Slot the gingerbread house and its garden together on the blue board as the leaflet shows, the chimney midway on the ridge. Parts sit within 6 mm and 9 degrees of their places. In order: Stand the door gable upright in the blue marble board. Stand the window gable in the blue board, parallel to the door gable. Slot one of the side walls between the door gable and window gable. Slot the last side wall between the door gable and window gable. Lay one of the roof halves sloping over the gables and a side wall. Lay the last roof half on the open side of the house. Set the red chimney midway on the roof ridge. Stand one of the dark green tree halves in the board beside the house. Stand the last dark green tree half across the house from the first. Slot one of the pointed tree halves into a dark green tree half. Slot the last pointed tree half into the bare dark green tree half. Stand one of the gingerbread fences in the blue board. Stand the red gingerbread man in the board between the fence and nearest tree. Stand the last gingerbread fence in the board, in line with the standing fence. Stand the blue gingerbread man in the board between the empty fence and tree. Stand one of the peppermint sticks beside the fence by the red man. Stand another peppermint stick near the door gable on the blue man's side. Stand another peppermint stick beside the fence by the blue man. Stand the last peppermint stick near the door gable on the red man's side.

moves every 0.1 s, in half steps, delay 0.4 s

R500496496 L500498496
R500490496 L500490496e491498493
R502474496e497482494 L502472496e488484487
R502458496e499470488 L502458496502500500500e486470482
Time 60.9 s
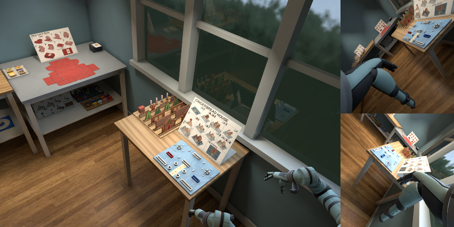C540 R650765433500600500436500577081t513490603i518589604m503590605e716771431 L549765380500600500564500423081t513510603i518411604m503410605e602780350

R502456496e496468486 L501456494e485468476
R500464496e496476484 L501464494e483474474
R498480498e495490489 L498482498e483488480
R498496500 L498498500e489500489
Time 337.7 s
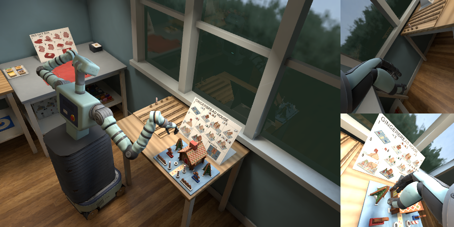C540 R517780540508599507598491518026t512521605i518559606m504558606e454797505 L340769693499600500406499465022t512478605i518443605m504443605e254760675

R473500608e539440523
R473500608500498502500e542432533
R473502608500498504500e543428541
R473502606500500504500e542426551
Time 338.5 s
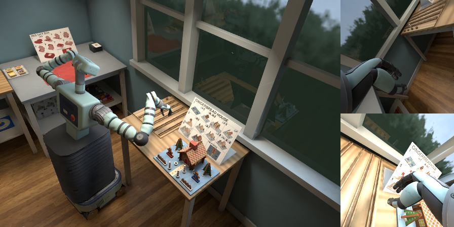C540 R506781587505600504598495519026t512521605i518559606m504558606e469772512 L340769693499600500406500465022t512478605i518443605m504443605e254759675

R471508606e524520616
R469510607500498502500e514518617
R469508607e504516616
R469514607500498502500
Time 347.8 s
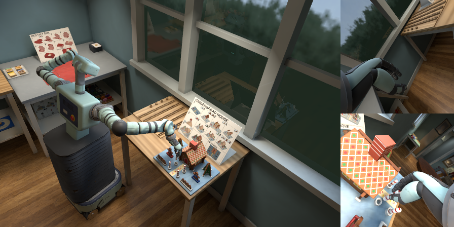C540 R527794505502600502566500425004t513531605i517548605m502548605e443733494 L340769693500600500406500465022t512478605i518443605m504443605e254760675

hold
hold
R498498502
hold
R496496502
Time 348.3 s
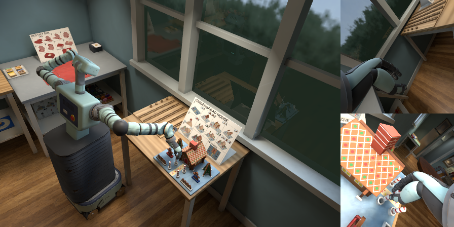C540 R527799504502600502566500425004t513531605i517548605m502548605e444733494 L340769693500600500406500465022t512478605i518443605m504443605e254760675

hold
R498496498
hold
R498502498
R498512498
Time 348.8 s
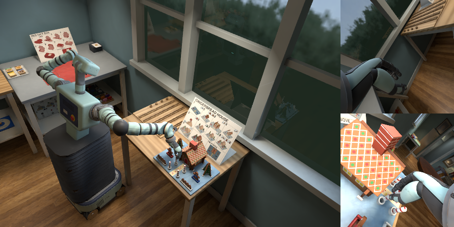C540 R527799505502600502566500425004t513531605i517548605m502548605e444733494 L340769693500600500406500465022t512478605i518443605m504443605e254760675

R500520498500500498500
R500524498
R498524498
R498520498
R498514498
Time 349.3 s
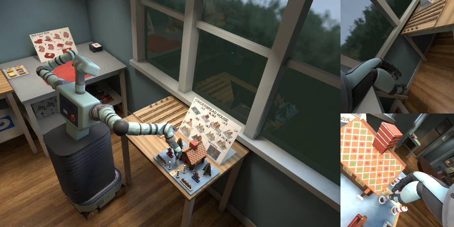C540 R527800505502600502566500425004t513531605i517548605m502548605e444733494 L340769693500600500406500465022t512478605i518443605m504443605e254760675

R498506500
hold
R498498498
hold
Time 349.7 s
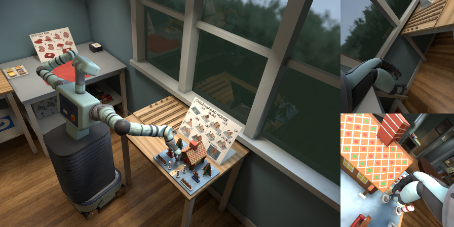C540 R527806504503600502566500425004t513531605i517548605m502548605e446733495 L340769693500600500406500465022t512478605i518443605m504443605e254760675

Rt499500500i501500500m501500500
Rt499500500i500499500m500499500
Rt500499500i500501500m500501500
Rt500499500i499502500m500501500
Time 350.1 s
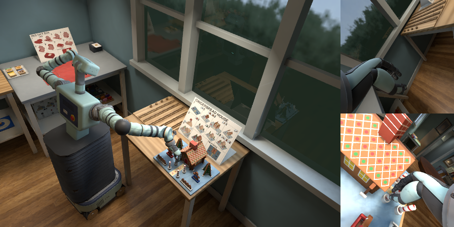C540 R527807505503600502566500425004t513531605i517548605m502548605e446733496 L340769693500600500406500465022t512478605i518443605m504443605e254760675

R498486498t500498500i500503500m500502500
R498466498t500497500i500504500m500503500
R498442498t500492500i500508500m500508500e482500488
R496424498t500491500m500508500e480500486
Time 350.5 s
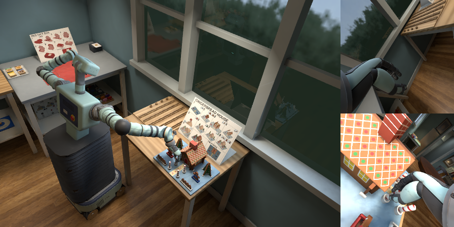C540 R527807505503600502566500425006t513530605i518548605m502549606e446733496 L340769693500600500406500465022t512478605i518443605m504443605e254760675

R496414498t499493499m501506500e483496492
R498408498e485494496
R500408500e492494499
R498414500e496494500
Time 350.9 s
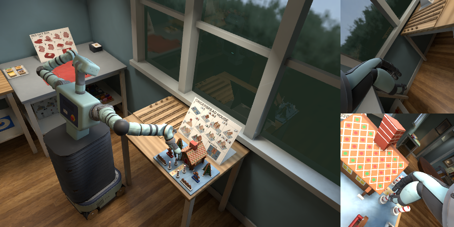C540 R527800504503600502566500425014t513526605i517553605m502552605e444733494 L340769693499600500406499465022t512478605i518443605m504443605e254760675

R498432498
R498454498
R498474498
hold
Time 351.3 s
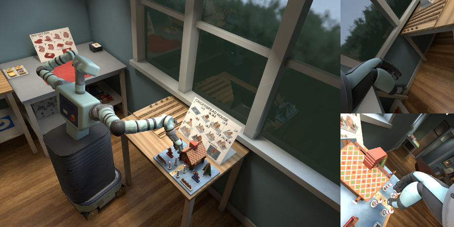C540 R527781504503600502566500425026t513520604i517558605m503558606e440732493 L340769693500600500406500465022t512478605i518443605m504443605e254760675

R500496500
hold
hold
hold
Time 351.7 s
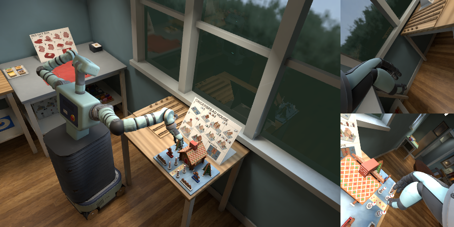C540 R527771504503600502566500425026t513520604i517558605m503558606e440731493 L340769693500600500406500465022t512478605i518443605m504443605e254760675

hold
hold
hold
hold
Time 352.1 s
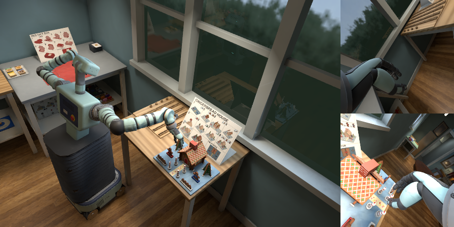C540 R527771505503600502566500425026t513520604i517558605m503558606e440731493 L340769693500600500406500465022t512478605i518443605m504443605e254760675

hold
hold
hold
hold
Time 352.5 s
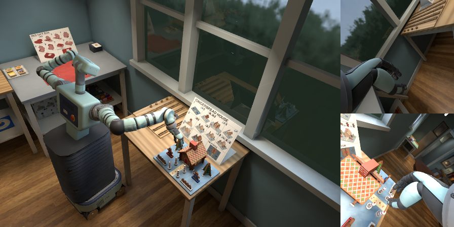C540 R527771504503600502566500425026t513520604i517558605m503558606e440731493 L340769693500600500406500465022t512478605i518443605m504443605e254760675

hold
hold
hold
hold
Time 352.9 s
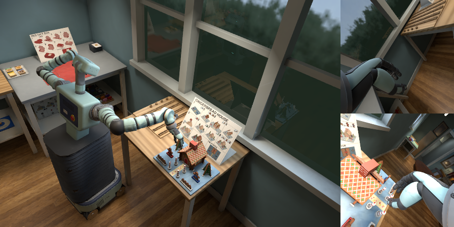C540 R527771504503600502566500425026t513520604i517558605m503558606e440731493 L340769693500600500406500465022t512478605i518443605m504443605e254760675

done
